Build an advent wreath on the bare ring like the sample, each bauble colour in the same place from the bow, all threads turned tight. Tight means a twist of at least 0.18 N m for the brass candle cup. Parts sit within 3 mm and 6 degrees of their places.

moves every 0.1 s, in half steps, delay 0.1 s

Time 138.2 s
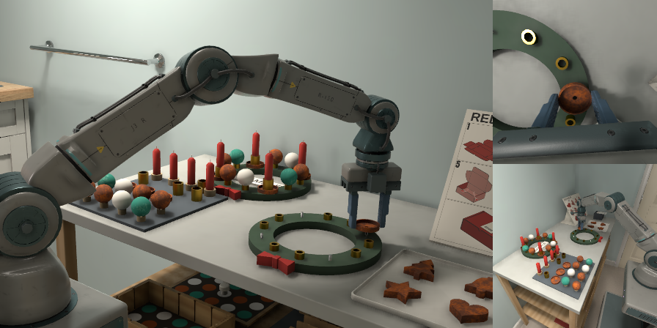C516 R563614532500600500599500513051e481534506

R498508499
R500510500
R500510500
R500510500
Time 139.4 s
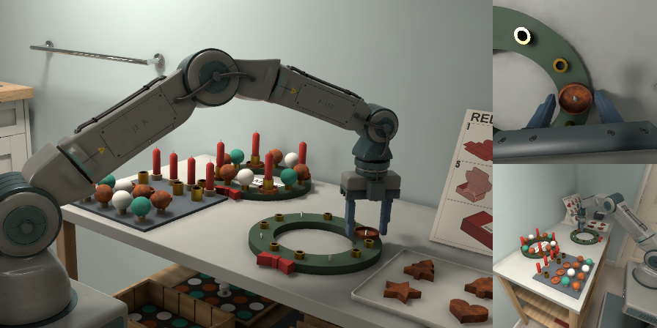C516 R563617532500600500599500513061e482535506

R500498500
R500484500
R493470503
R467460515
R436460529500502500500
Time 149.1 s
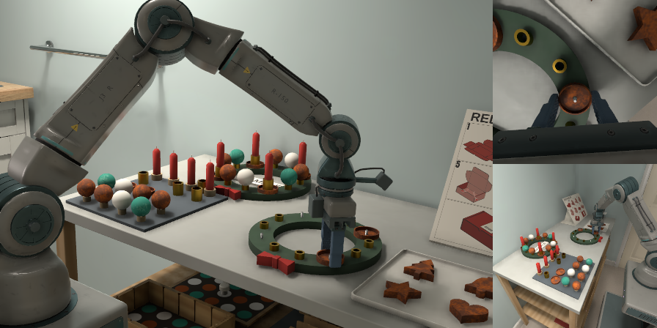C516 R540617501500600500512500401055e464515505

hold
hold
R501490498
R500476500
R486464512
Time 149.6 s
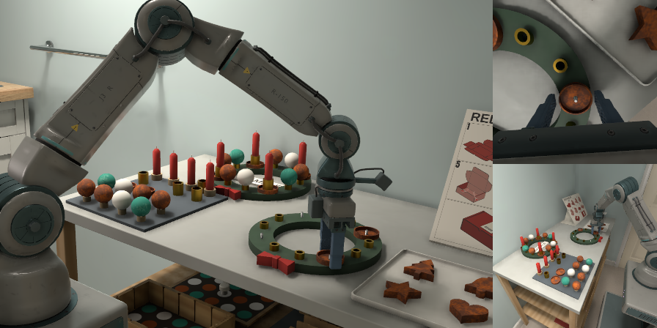C516 R540616501500600500512500401060e463514505

R462456533
R439458555
R426462570500498500500
R418468574
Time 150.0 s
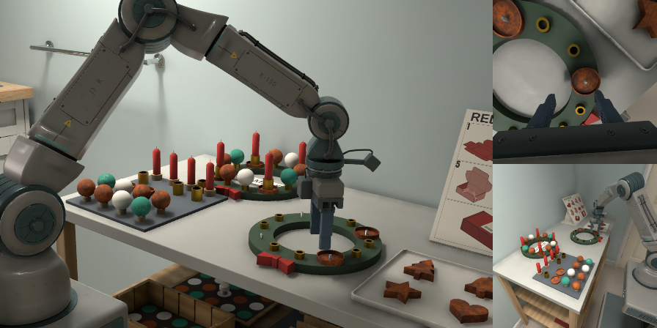C516 R532608508500600500512500401060e451507505

R414472577
R414476577501498503500
R416480578501496503500
R416484578e441482502
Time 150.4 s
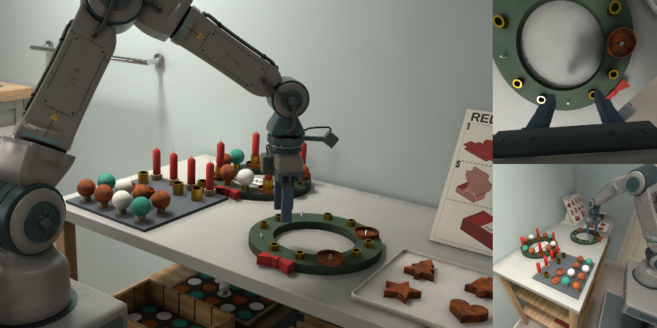C516 R514602524500600500514500401060e438501505

R415488580500498500500
R412492580500496500500
R413494579
R413496579
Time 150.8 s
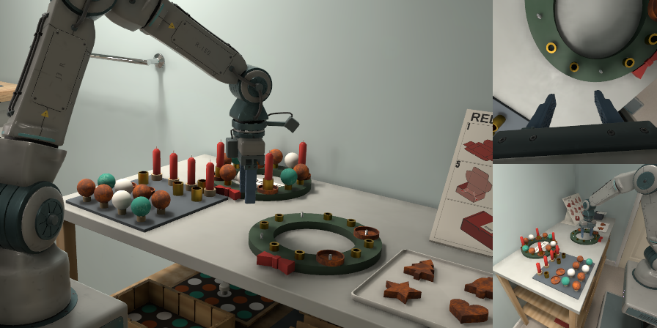C516 R497600540500600500516500401060e427499504

R414500581502498501500
R415502580
R413504579500496500500
R413506579
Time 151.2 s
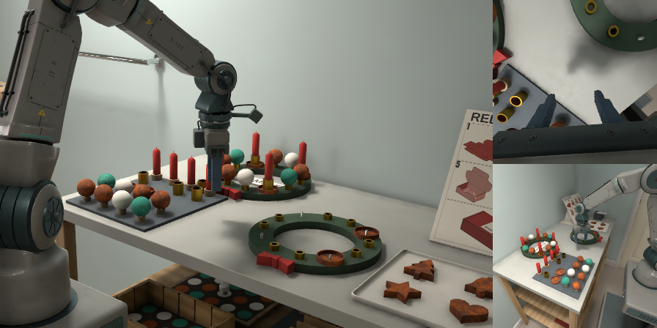C516 R479600556500600500517500401060e420498506

R415510580
R415512580502498501500e466514533
R413514579
R413518579502496501500
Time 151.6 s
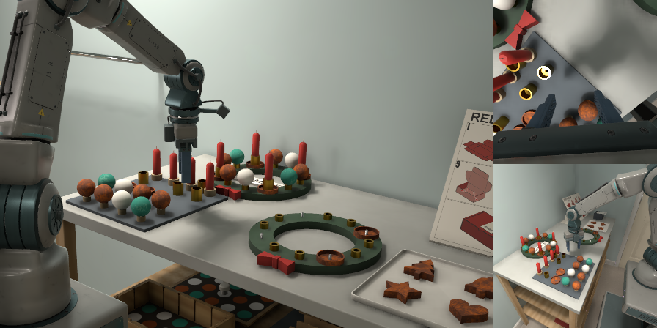C516 R461602572500600500519500402060e413501512

R417522576
R422530572500498500500
R429538564500498500500
R445544549
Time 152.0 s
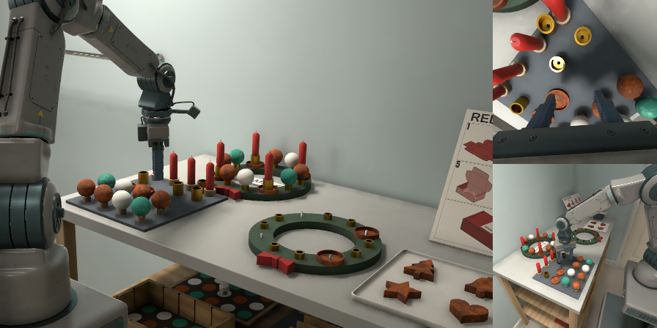C516 R444607588500600500521500402060e407506521

R469544528
R488534512
R498518503
hold
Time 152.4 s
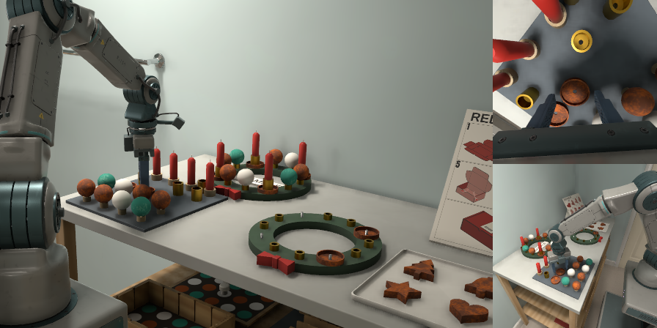C516 R438615593500600500521500402060e405510526

hold
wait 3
R501498498
hold
hold
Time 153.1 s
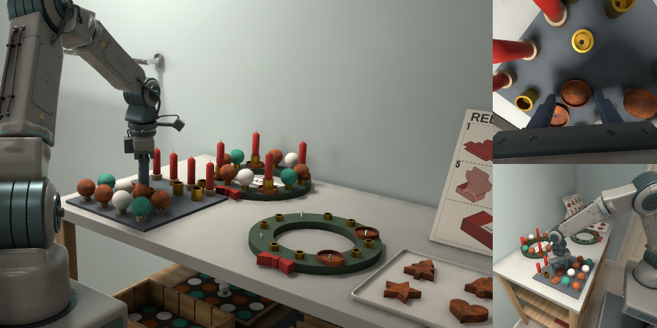C516 R439615593500600500521500402060e405509526

hold
R500510500
R503520499500498500500
R503520499
R503510499
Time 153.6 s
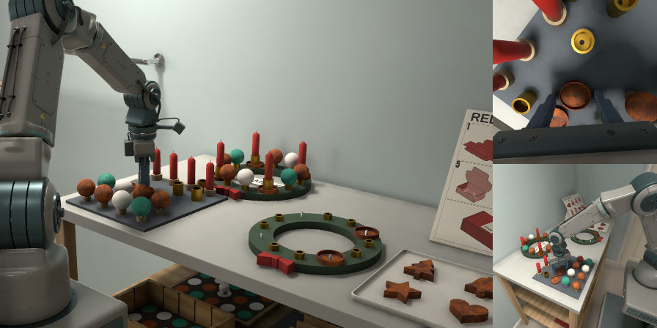C516 R439618593500600500522500402060e406510527

R500506500
R500508500
hold
hold
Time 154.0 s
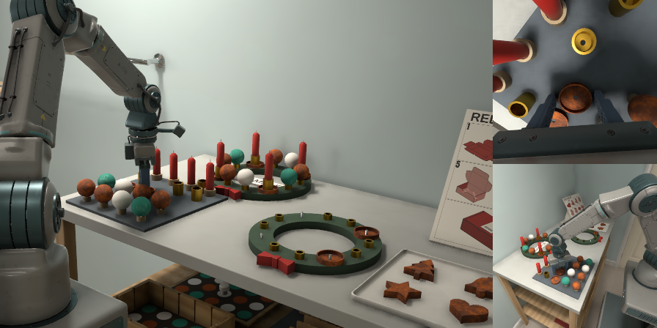C516 R439619593500600500522500402060e406511528

R501500498500500500495
hold
R500500500500500500495
hold
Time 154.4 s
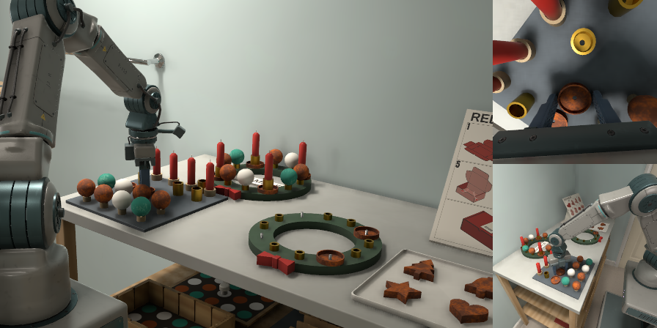C516 R439619593500600500522500402051e406511528

R500500500500500500495
hold
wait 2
R500488500500500500495
R505474499
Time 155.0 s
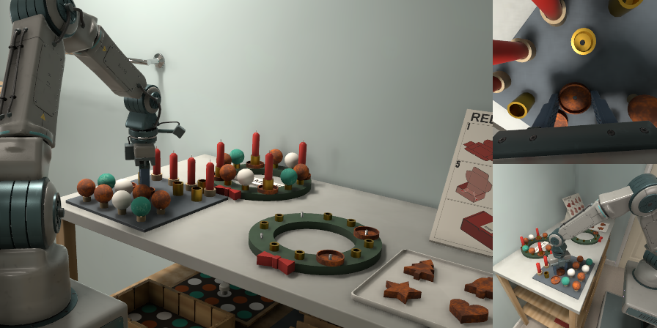C516 R439619593500600500522500402050e406511527

R528456489
R553444478
R578440467
R590442463
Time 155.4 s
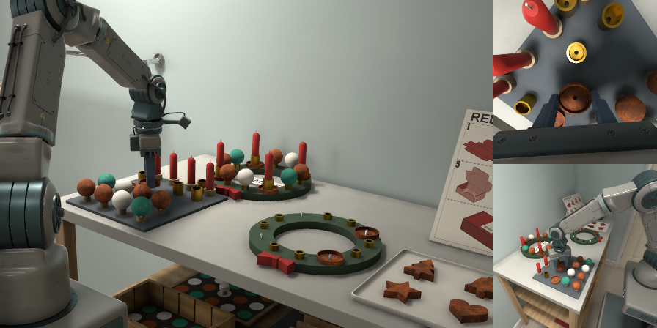C516 R446610590500600500522500402049e410507522

R599450459e533488480
R603458457
R604468455
R607476457
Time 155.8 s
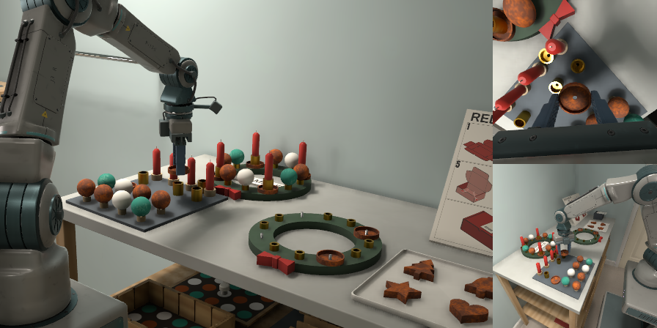C516 R466600582500600500522500402049e418505518

R608486455
R608494455
R608500455
R608506455
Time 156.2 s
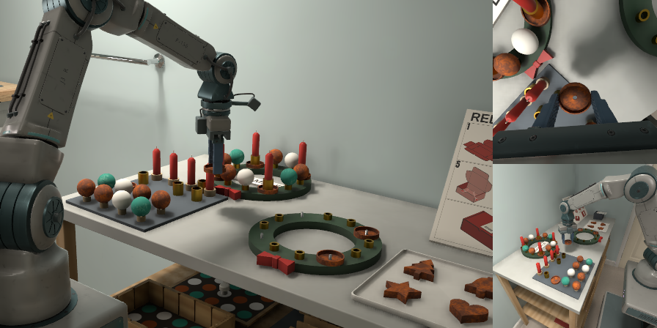C516 R488598573499600500522500402049e428507519

R608514455
R608520455
R606526456
R603532457498498499500
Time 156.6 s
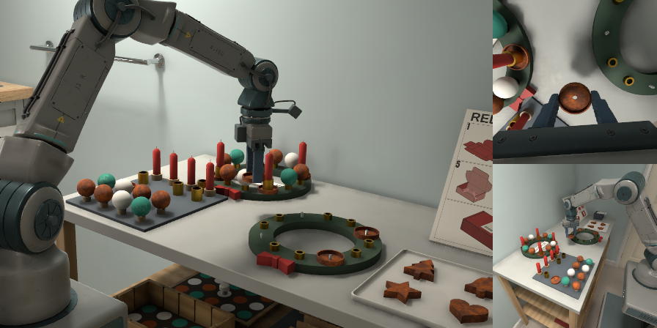C516 R511601564499600500522500402049e442512521

R596536460e563542515
R584538464
R559536475
R534532486
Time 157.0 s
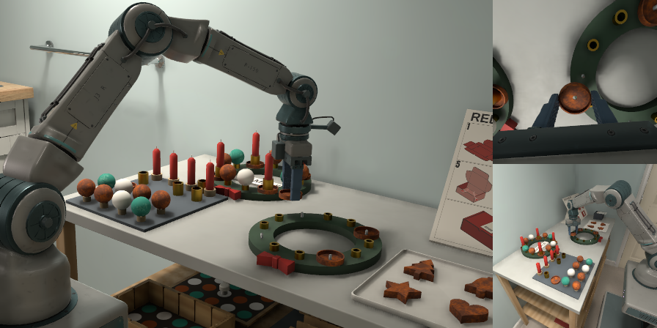C516 R529608556499600499523500403049e454521523

R515520495
hold
R500500500
hold
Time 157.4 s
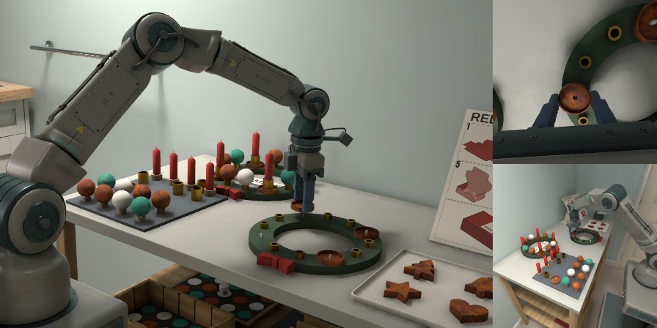C516 R532612555500600500523500403049e456522524

hold
hold
R501502498
R501506498
R501510498
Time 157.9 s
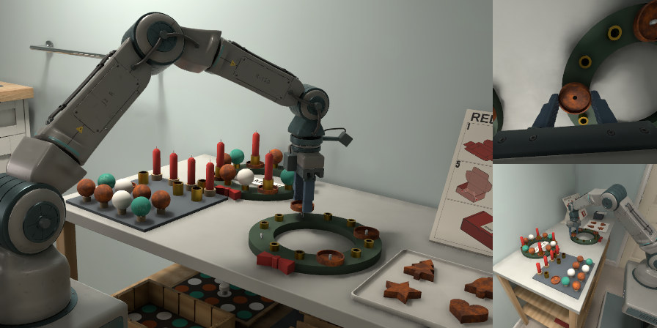C516 R532612555500600500523500403049e456522524

R500512500
R500512500
R500510500
R500508500
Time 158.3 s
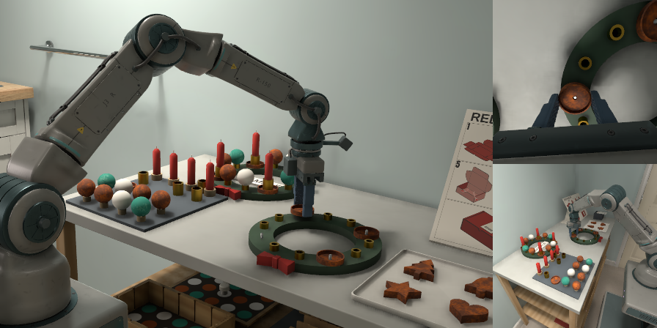C516 R532615555500600500523500403049e456523524

R500510500
R500510500
R500510500
R500508500
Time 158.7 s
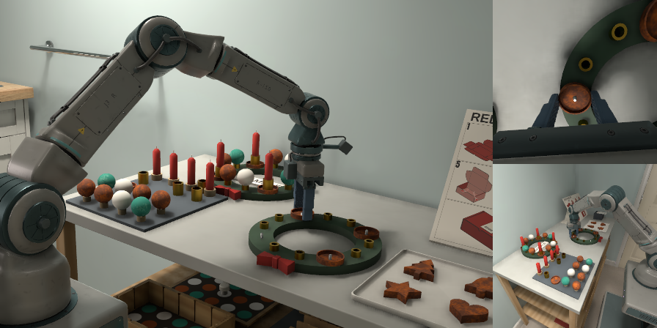C516 R532617555500600500523500403049e457524525

hold
hold
R500502500500500500511
hold
hold
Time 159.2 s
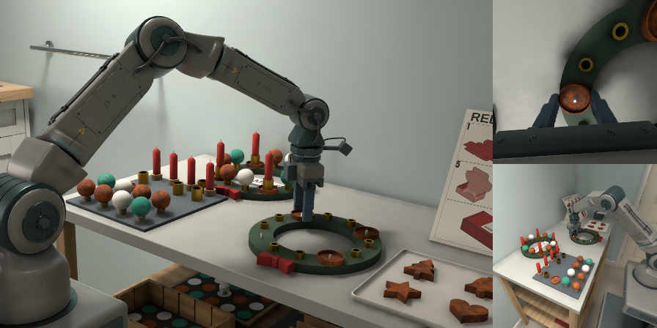C516 R532617555499600500523500403060e457524525

hold
R500494500
R500482500
R488468504500496500500
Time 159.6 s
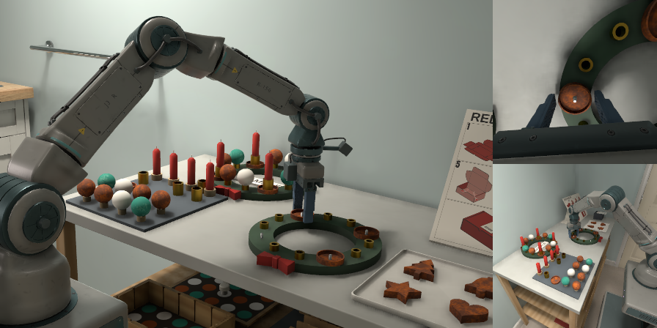C516 R532616555499600500523500403060e457523524

R456464518500486500500
R425468532500476500500
R405478541500470500500
R398484546500466500500
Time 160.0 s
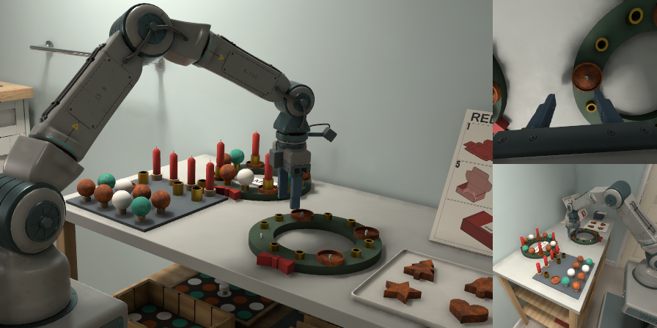C516 R520610560500600500537500407060e448516523

R394490548500464500500
R395492547500464500500
R396494545500466500500e442476496
R395494547500466500500
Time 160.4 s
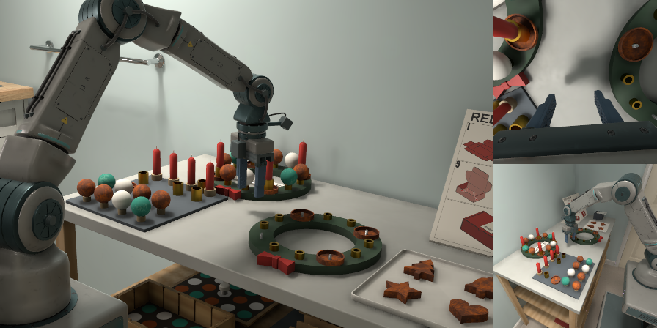C516 R498608569500600500559500419060e436510521

R392496547498466499500
R393498546500464500500
R395502547500464500500
R395502547500464500500
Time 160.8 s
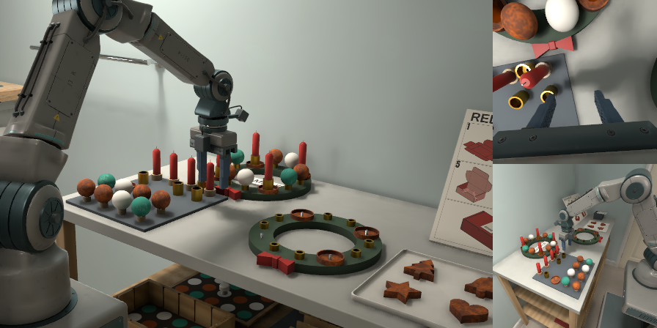C516 R476608579501600500577500436060e426506520

R394502548499466502500
R395504547499466502500
R395506547500466500500
R393508546500464500500
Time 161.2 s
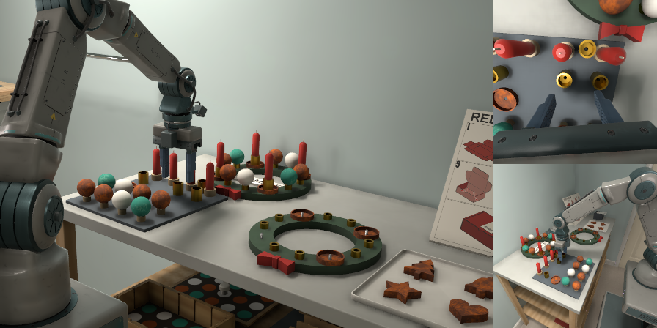C516 R454609588500600500590499457060e419506521

R393510546500464500500
R398514546500466500500
R404516543502468501500e464514521
R421520534502474501500
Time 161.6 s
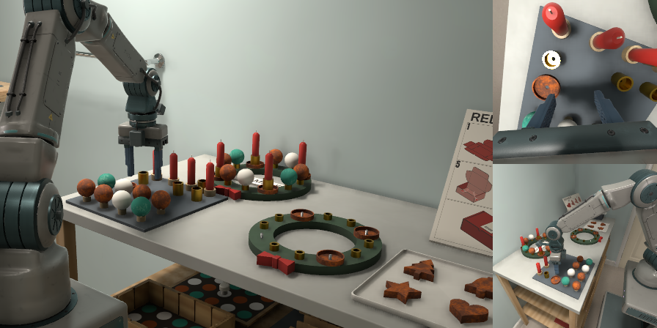C516 R433611598501600500598499481060e412508524

R449526523500484500500
R474528512500492500500
R491518504
R497504501
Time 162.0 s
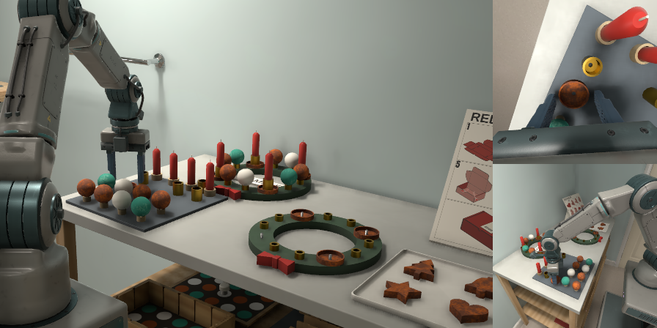C516 R426616601501600500599499489060e409511527

hold
hold
R501510498
R501520498499502502500
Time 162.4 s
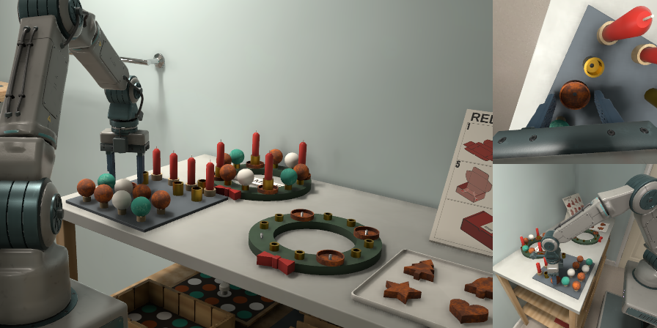C516 R426616601500600500599500488060e409511528

R500522500
R502514501
R500504500
hold
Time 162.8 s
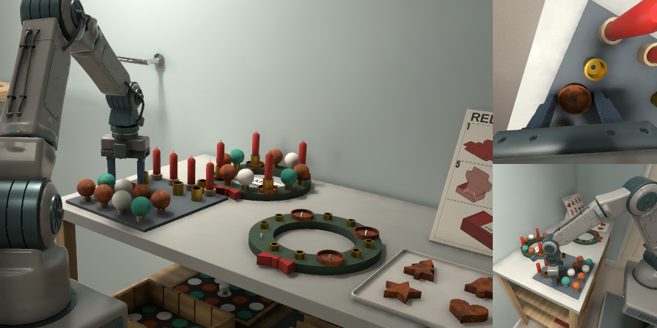C516 R426620601500600500599500488060e409512529

R500500500500500500495
hold
R500500500500500500495
hold
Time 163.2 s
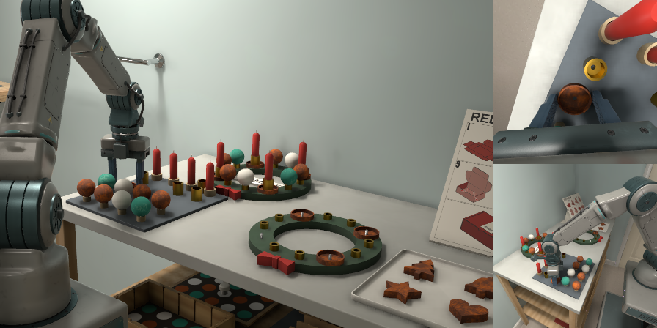C516 R426620601500600500599500488051e409512529

R500500500500500500495
hold
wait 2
R500488500
R502474497
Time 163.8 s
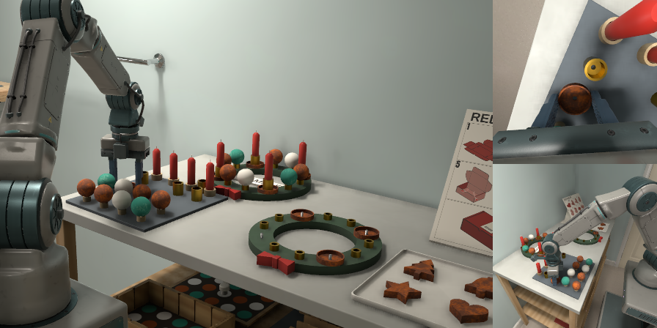C516 R426619601500600500599500488051e409512529

R516450484500498500500
R536438468500496500500
R558440446500496500500
R573454432500494500500
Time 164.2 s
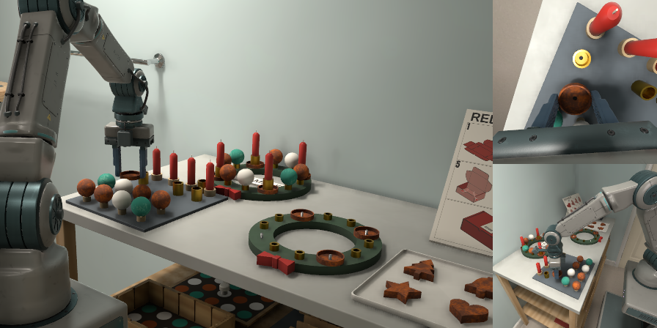C516 R432608595500600500599500490051e412506521

R583468424498494499500
R585478420498492499500
R585484420498492499500
R586488419500492500500
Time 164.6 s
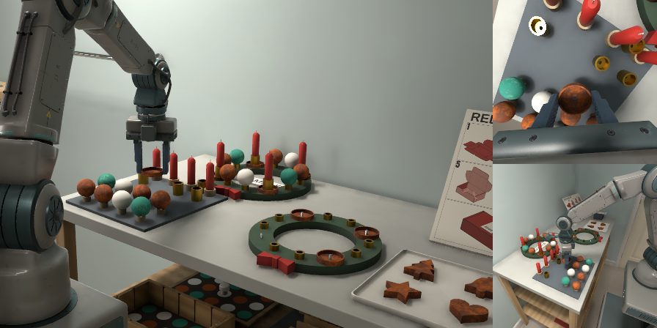C516 R450603579500600500600500495051e418500510

R588492420500494500500
R588494420500494500500
R587498421498492499500
R586500419498492499500
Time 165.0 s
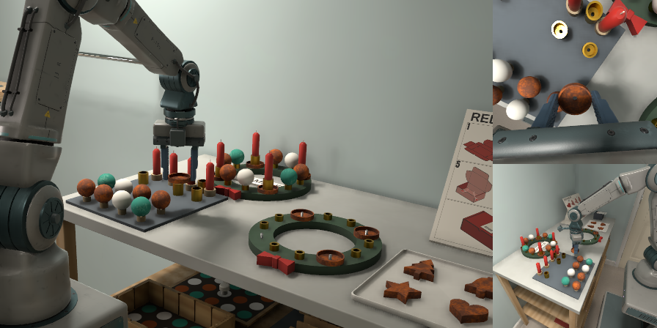C516 R467601563500600500600500500051e423497502

R585504420498492499500
R586506419500494500500
R588508420500494500500
R587512421498494499500e528504496
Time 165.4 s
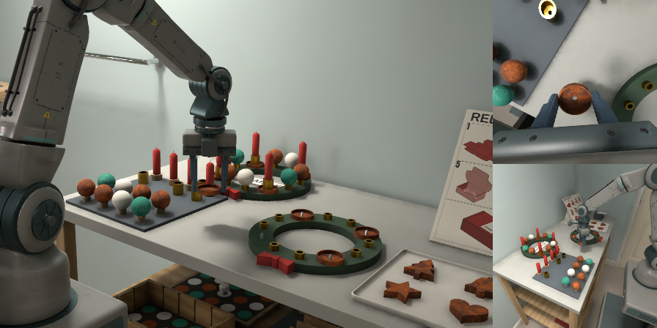C516 R485603546499600500600501505051e429496497

R584518422498492499500e531508502
R584522422499492497500
R580522425501494498500
R570522435500494500500
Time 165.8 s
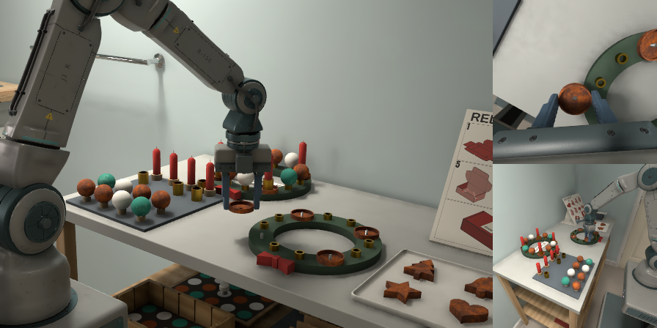C516 R502607531500600500599500510051e437498498

R548526454
R530528474
R513520489
hold
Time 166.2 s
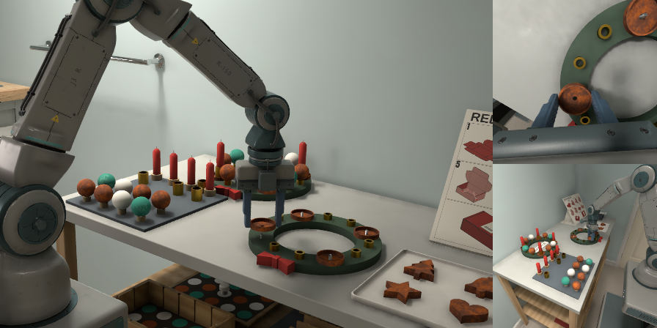C516 R510612524500600500599500512051e443501499

hold
hold
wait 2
R497502498
R494506499
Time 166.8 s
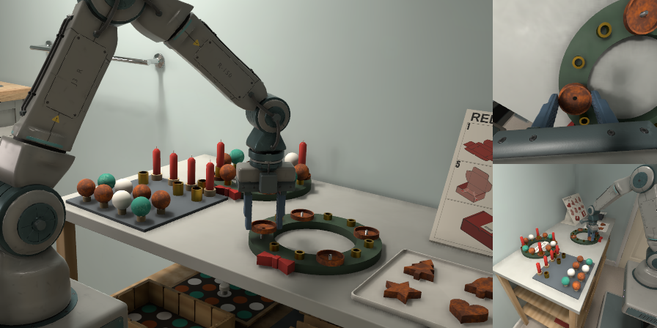C516 R509612524500600500599500512051e443501499

R496510500
R497510501
R500510500500498500500
R500510500
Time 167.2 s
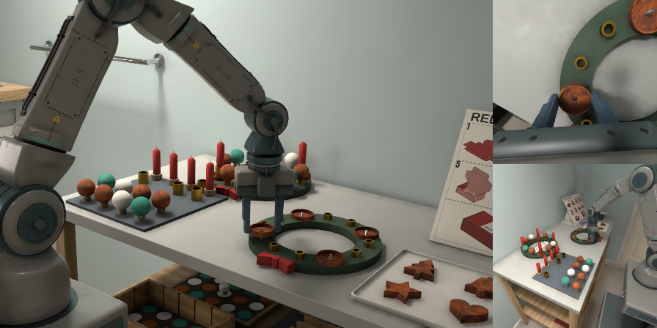C516 R509614524500600500599500512051e444501499

R500510500
R500510500
R501510498
R500510500
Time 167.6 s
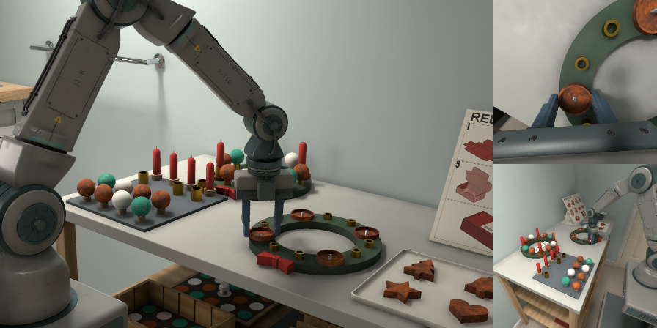C516 R509616524500600500599500513051e445502500

R500506500
hold
hold
R500502500500500500510
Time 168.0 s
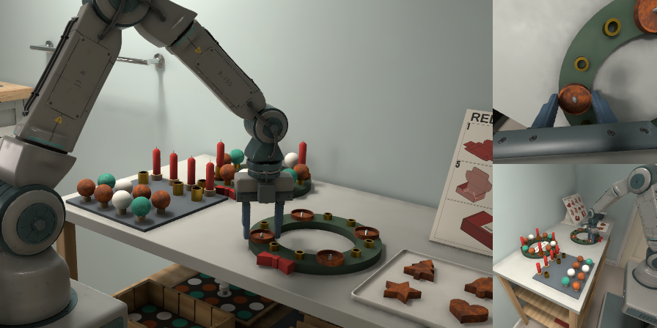C516 R509617524500600500599500513051e445502500

hold
R500500500
hold
R500492500
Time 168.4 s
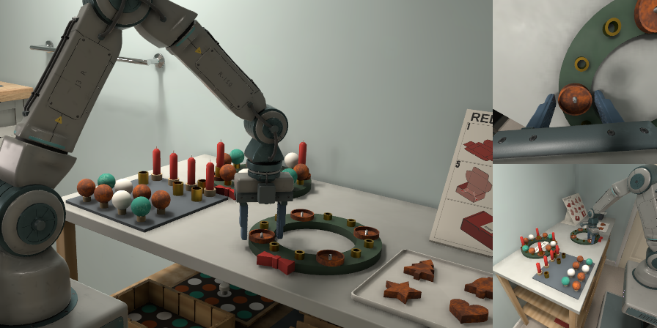C516 R509617524500600500599500513061e445502500

R500480500
R492468514500504500495
R474462543500514500500
R454464573500522500495
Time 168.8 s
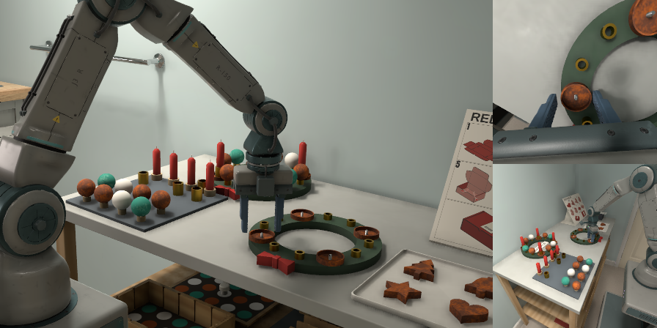C516 R507612527500600500600500509056e441500499

R443474592500526500500
R439484598500528500495
R439492601500530500500
R436496602502530501495e468510541
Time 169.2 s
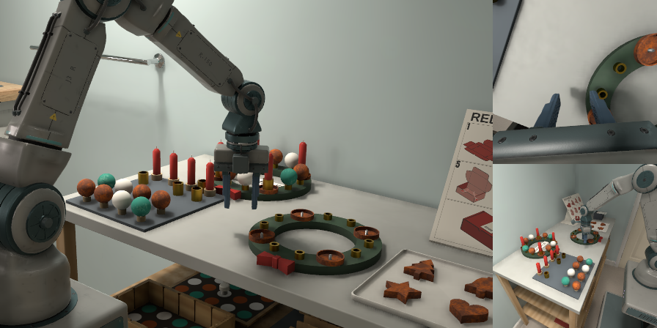C516 R495608546500600499599500489046e434500504

R436498602502528501500
R436500602502528501495
R439500601500530500500
R440502599500530500500
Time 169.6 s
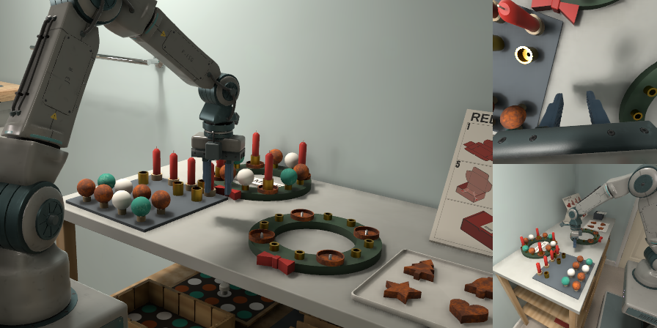C516 R482607567500600499595500469036e428503514

R443502594502526501500
R452506576502522501500
R469516551503514499500
R484520527500508500500
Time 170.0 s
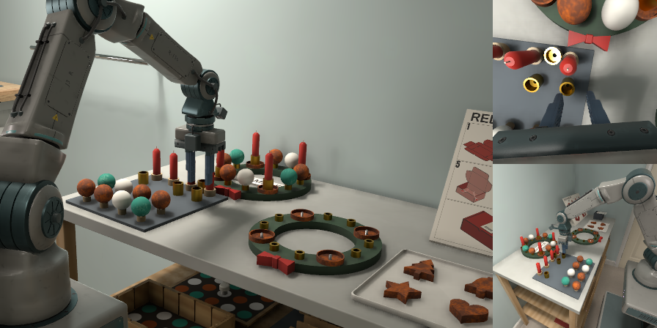C516 R472609583500600500589500455036e424508522

R494512510
hold
hold
hold
R503512499503498499500
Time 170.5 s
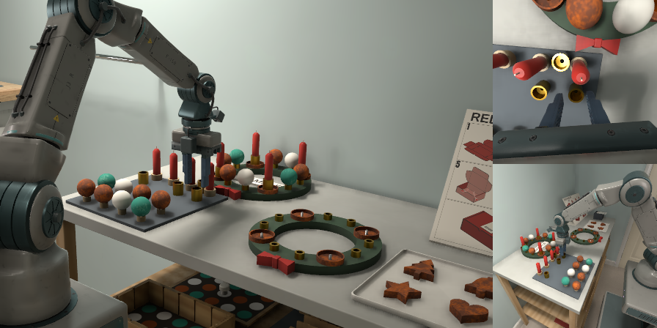C516 R471611584500600499588500453036e424509523

R504522498
R504526498
R501522498
R500516500
